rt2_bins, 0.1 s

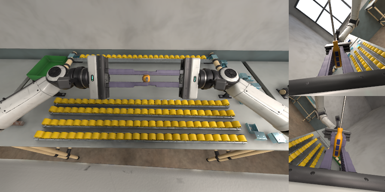R 411 10 251, -4 100 0, 71 2 71, 22. L 392 16 270, 3 -100 1, -71 -3 -70, 22. Base. Head 3 54. Camera 143 4 524, 58 3 -81, 5 -100 0

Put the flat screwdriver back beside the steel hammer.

0 128 128 128 128 128 128 255 128 128 128 128 128 128 254 128 128 128 128 128
